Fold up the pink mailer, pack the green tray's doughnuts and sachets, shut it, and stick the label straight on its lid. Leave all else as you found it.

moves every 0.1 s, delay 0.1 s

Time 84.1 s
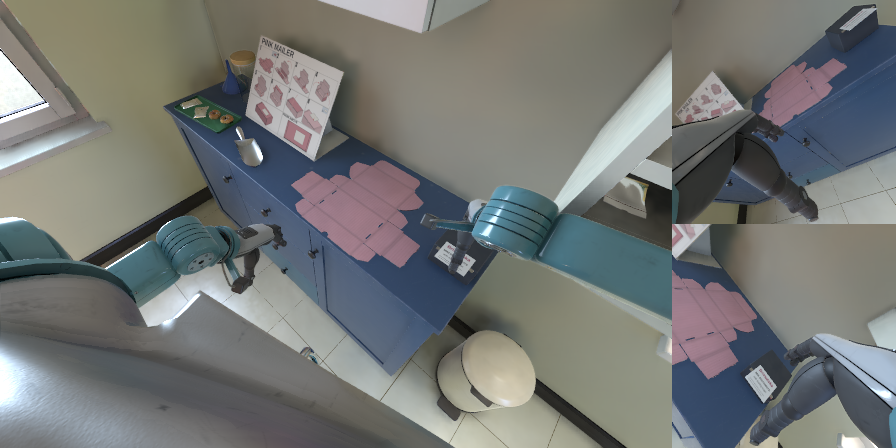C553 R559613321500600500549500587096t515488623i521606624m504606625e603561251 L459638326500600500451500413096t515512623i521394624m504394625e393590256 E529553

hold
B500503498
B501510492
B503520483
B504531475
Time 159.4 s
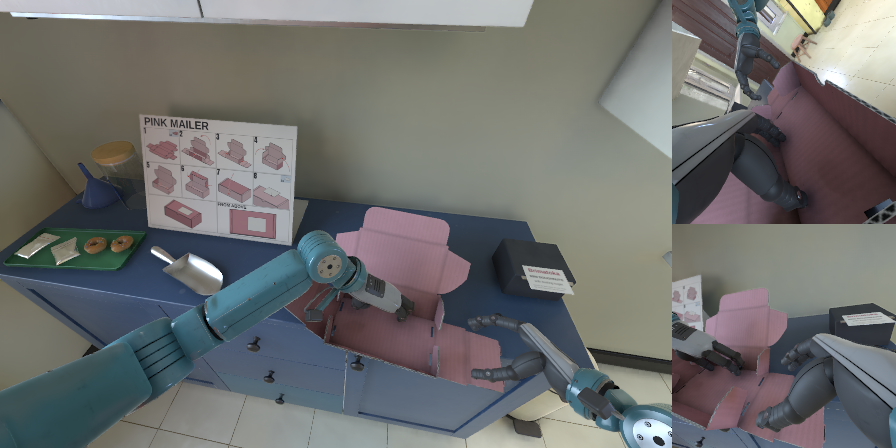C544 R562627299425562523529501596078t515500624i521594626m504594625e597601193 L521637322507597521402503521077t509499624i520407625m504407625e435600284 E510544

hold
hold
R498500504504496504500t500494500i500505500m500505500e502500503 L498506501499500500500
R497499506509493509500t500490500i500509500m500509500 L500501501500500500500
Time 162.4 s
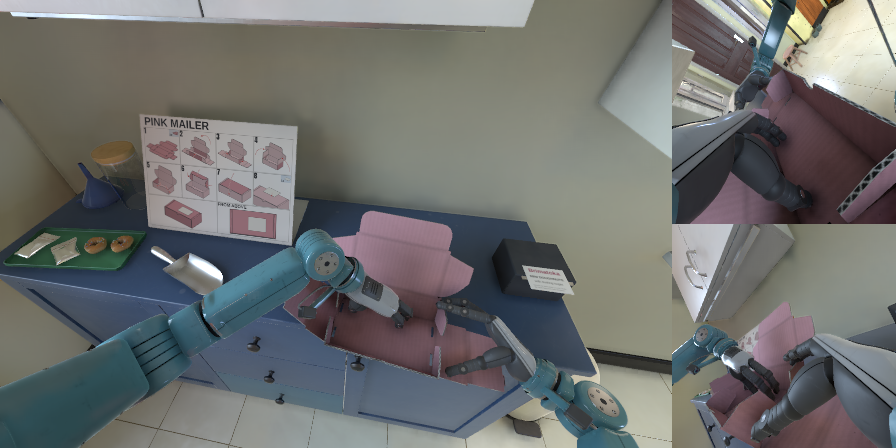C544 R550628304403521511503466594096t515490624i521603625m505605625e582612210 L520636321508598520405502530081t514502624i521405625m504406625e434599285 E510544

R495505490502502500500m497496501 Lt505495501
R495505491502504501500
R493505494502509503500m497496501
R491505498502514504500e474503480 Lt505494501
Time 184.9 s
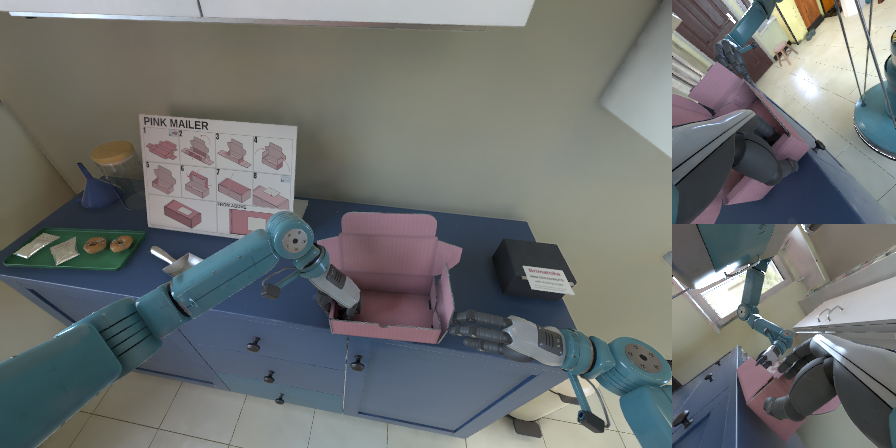C544 R555622303429561536439422512041t515519624i521575626m504575626e599604217 L499636321490600503404490525003t517462623i521443624m505444623e424594288 E510544

hold
R502500501500499499500
R510501502500493496500m501502500
R519502502501488492500
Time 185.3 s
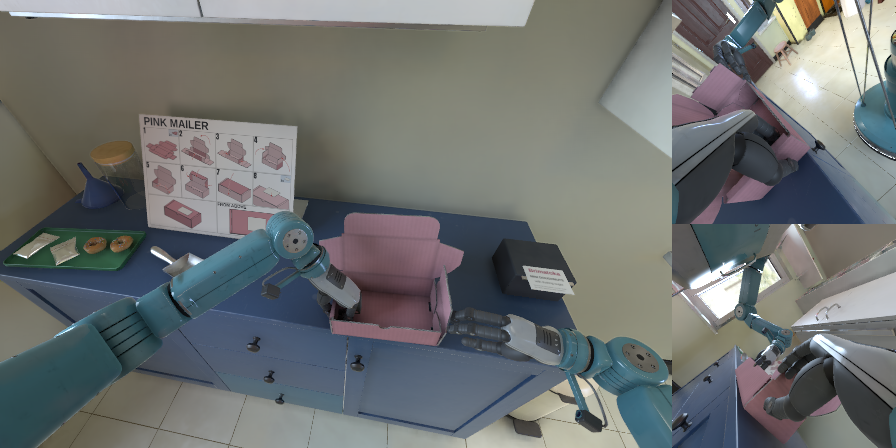C544 R556622303429563533437423510042t515519624i521575626m504576625e600603219 L499636321490600503404490525003t517461623i521443625m505444623e424594288 E510544

R527498502500488487500
R530496501498491483500m501500500
R531499503497496482500m500499500
R529504507497500484500
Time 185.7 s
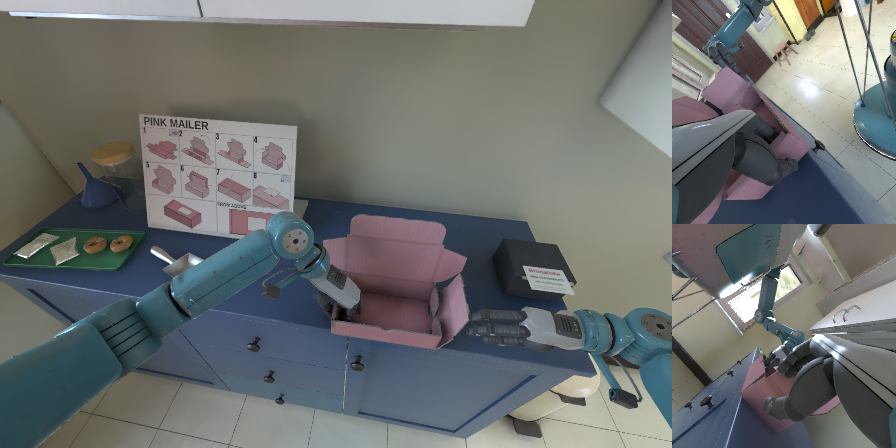C544 R567622303439575524423437501042t515519624i521575626m505577625e608596227 L499636321490600503404490525003t517461623i521443625m505444623e424594288 E510544

R522506515498502488500m499499500
R514506521499501493500
R503503520500500500500 Lt502465480
R494500516501499505500
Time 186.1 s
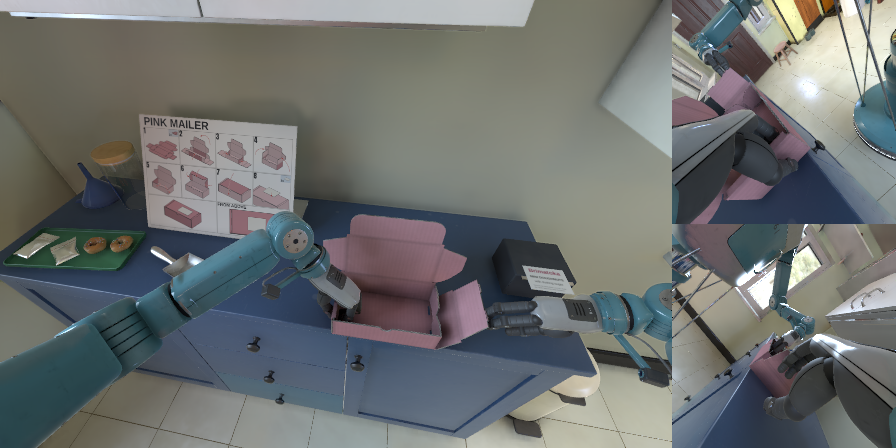C544 R576624310450584522414448504042t515519624i521575626m504576625e609593234 L499636321490599503404490525003t517461623i521443625m505444623e424594288 E510544

R485497510502498512500
R478495507503498517500
R475495505503498517500
R474497505502497515500e485508509
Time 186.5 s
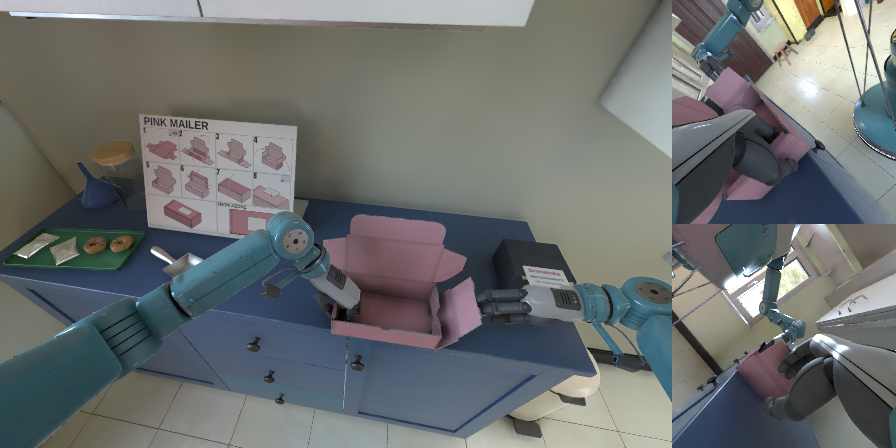C544 R567622314433570523428431499042t515519624i521575626m504575625e602597239 L499636321490599503404490525003t517461623i521443625m505444623e424594288 E510544

R474501505501498512500
R476503504499499508500
R479501503491499505500
R482498502484500504500
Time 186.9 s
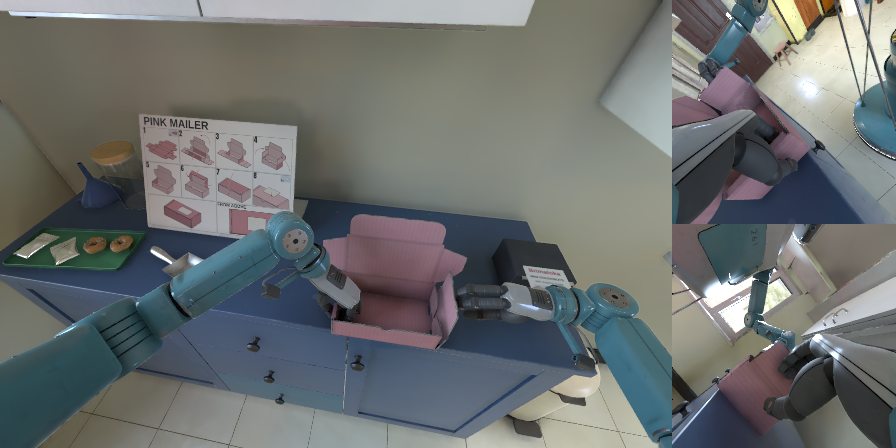C544 R556622315423561519438422501041t515519624i521575625m504576625e597599243 L499636321490599503404490525003t517461623i521443625m505444623e424594288 E510544

R484500503487500502500
R484503503495500499500
R485506503498500493500i501502500
R486507502498500486500i501503500
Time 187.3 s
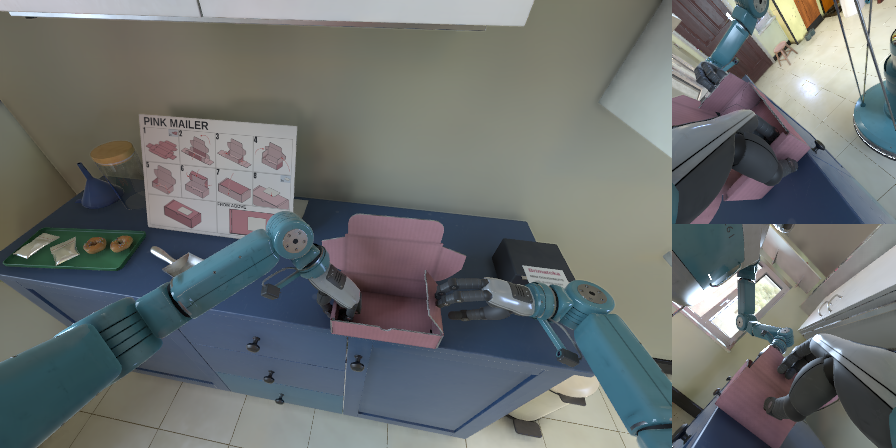C544 R550622316424565511436424510041t515519624i521574625m504575625e595600243 L499636321490600503404490525003t517461623i521443625m505444623e423594288 E510544

R488507502497500477500
R490507501496500472500i499500500
R493509501497500480500i500499500
R496511501499500491500i500499500
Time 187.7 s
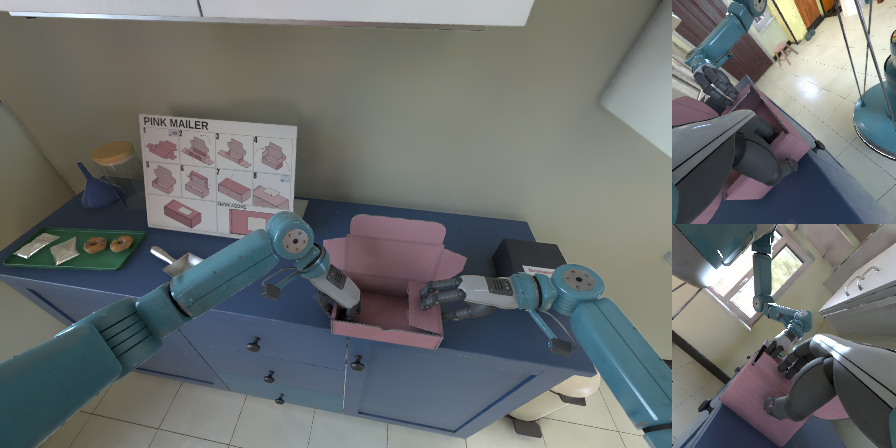C544 R547626317449586508415449513042t515519624i521576625m504575625e599597244 L499636321490600503404490525003t517461623i521443625m505444623e424594288 E510544

R498508501500500497500
hold
Rm500500501
hold
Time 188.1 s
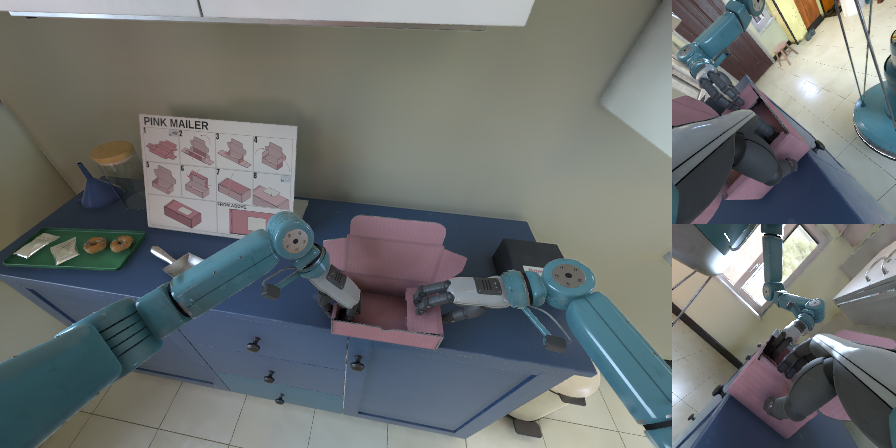C544 R546628317451587508414451513042t515519624i521575625m504576625e599597244 L499636321490600503404490525003t517461623i521443625m505444623e424594288 E510544

R499501500499500498500t500502500 Lt501465480m500508496
R496504500497501486500t500504500
R493508500495501473500m500500499
R493510500494500464500t500505500i500496500m500496499
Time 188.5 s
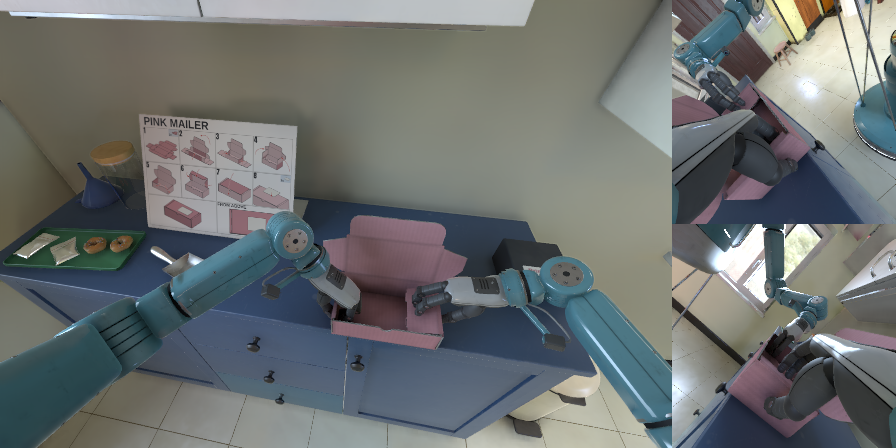C544 R546630317470595504406469515040t515521624i521575625m504576626e601595246 L499636321490599503404490525003t516461623i521443625m505444623e423594288 E510544

R494511501494500463500
R498513501496500475500t501504500i500496500m500496500
R502514500499500490500t501505500i500496500m500497500
R504511500500500497500t501507499m500497500
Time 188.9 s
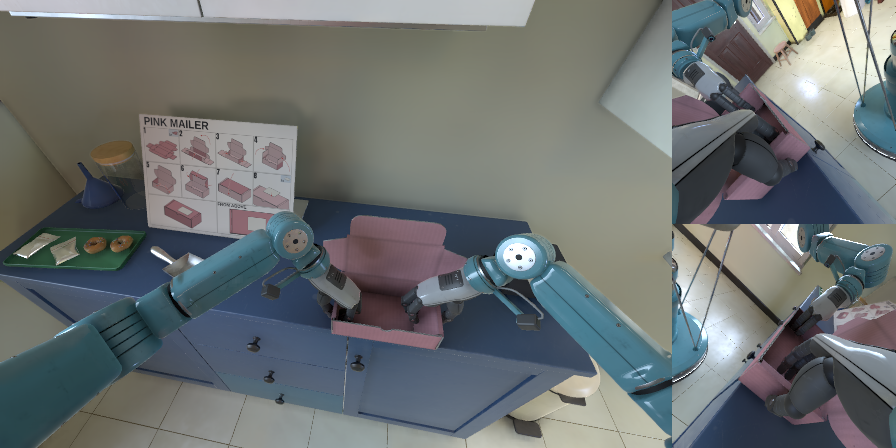C544 R546634317505600499401505516033t515523624i521571625m504572625e600591254 L499636321490600503404490525003t516461623i521443625m505444623e424594288 E510544

R504505500t501507498i500495499m500496499
R503502500t500507498i500495499m500496499
R503501500499500499500t500507499i500494499
Rt500506499m500497500
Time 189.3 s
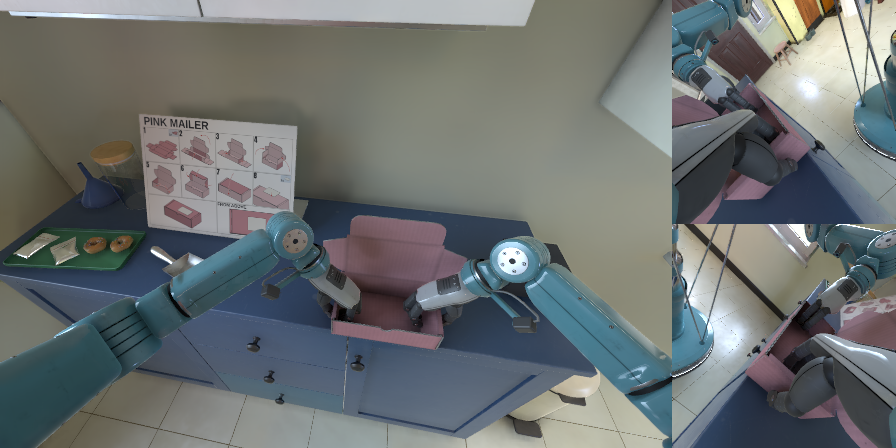C544 R547636316507600498402508516022t516530623i521566625m504568624e600591253 L499636321490600503404490525003t516461623i521443625m505444623e423594288 E510544

R502500500500500499500t500507499i499494499m500497500
R502500500500500499500t500508498i499492498m500496499
R503501500500500498500t500510498i499491498m500495499
Rt501510498i500490498m500495499
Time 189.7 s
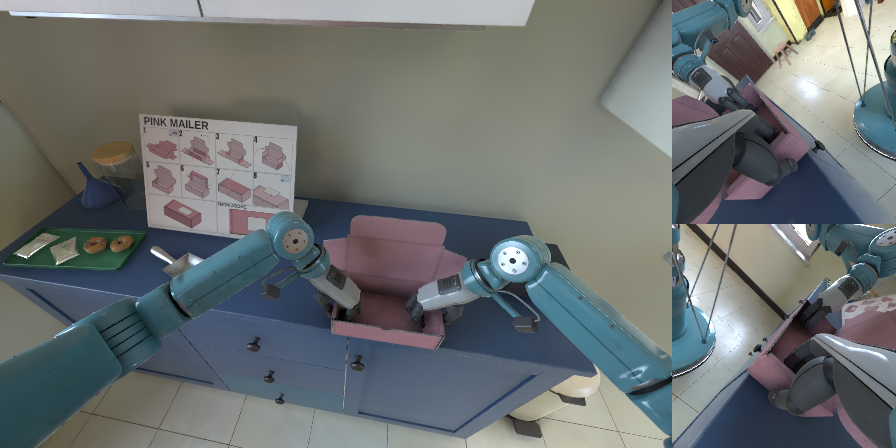C544 R548636316509600498402509516018t515532623i521565625m504566624e600591254 L499636321490600503404490525003t516461623i521443625m505443623e424594288 E510544

Rt501510497i500490497m500495499
Rt501511497i500490497m500495499
Rt501512496i499490497m500495499
Rt501513496i499490497m501495499
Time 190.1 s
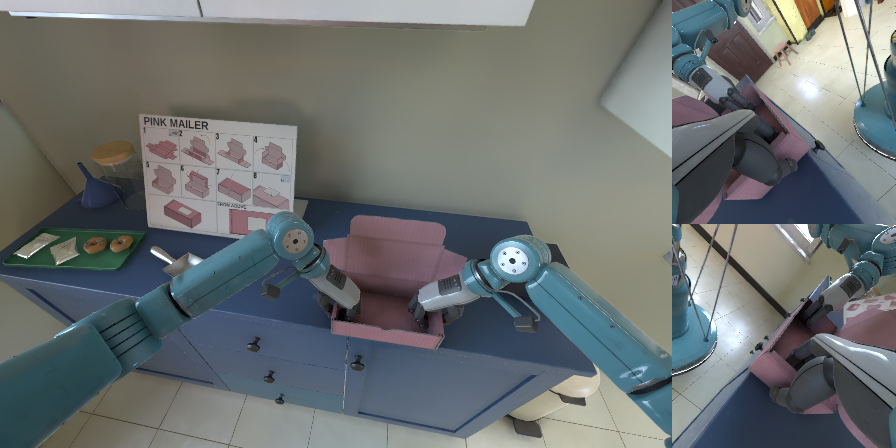C544 R549636316510599498402510516009t516536622i521560624m504561624e600591254 L499636321490600503404490525003t516461623i521443625m505444623e423594288 E510544

Rt501514495
Rt501514495i500491497m500497499
Rt501516494m500496499
Rt502517494i500490497 L499504500500500500500
R499500500500500501500t502518493i499489496m500495498 L500503500500495499500
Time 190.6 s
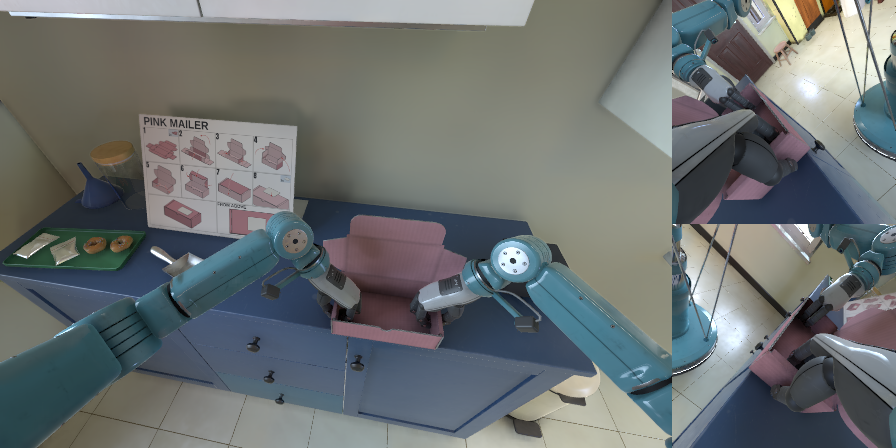C544 R549636316510599498402510516005t515538622i521557624m504558624e600591254 L499636321491600503404490525003t516461623i521443625m505444623e423594288 E510544

R499501500500500502500t502520492i499488495m500494498 L500501500499491499500
R499500500t502521492i499486495m500493498 L501500500499493499500t500465480
R499498502t502522491 L501498502
R500498510t503523490i500485494m500493497 L502498510
